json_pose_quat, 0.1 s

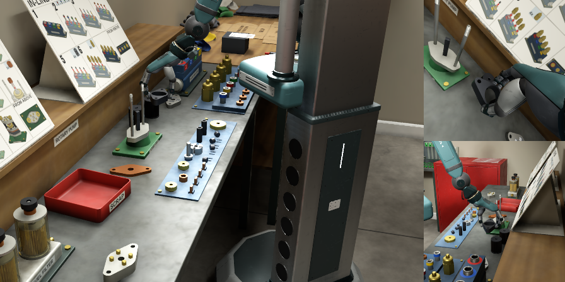R 238 417 900, -6 3 -100, 51 86 0, 49, tips 15 15 124, 21 78 125, 4 78 125. Base. Camera -1180 1070 1472, 78 -47 -42, -50 -86 3
{"arm": {"position": [0.238, 0.417, 0.900], "rotation": [0.035, -0.267, -0.963, -0.008], "gripper": 0.049, "thumb": [0.015, 0.015, 0.124], "index": [0.021, 0.078, 0.125], "middle": [0.004, 0.078, 0.125]}, "base": [0.000, 0.000, 0.000]}

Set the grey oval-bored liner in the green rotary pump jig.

{"arm": {"position": [0.239, 0.418, 0.904], "rotation": [0.035, -0.266, -0.963, -0.008], "gripper": 0.033, "thumb": [0.017, 0.040, 0.119], "index": [0.021, 0.063, 0.122], "middle": [0.004, 0.069, 0.123]}}
